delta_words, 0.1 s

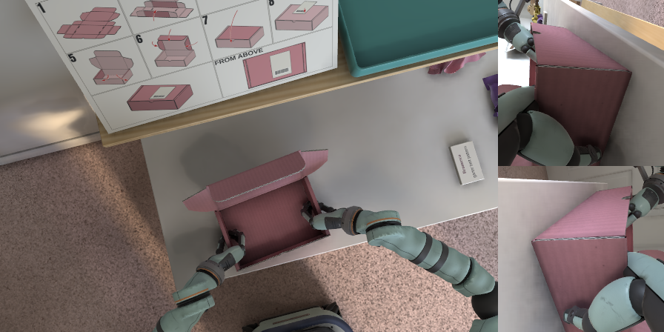R 159 1164 12, -22 82 53, -94 -4 -34, 3, tips 12 32 103, 17 47 105, 4 48 104. L -51 1164 -66, -16 82 54, -94 5 -35, 9, tips 12 -28 104, 18 -51 105, 3 -49 105. Base. Camera 1184, 0 100 9, 100 0 0

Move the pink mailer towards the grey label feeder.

R down 8 away 2 tipaway 0 close 3t506533480i500477488m500489494 L left 1 down 6 away 3 tipaway 0 close 9t506462478i499522489m501512494 B500500500
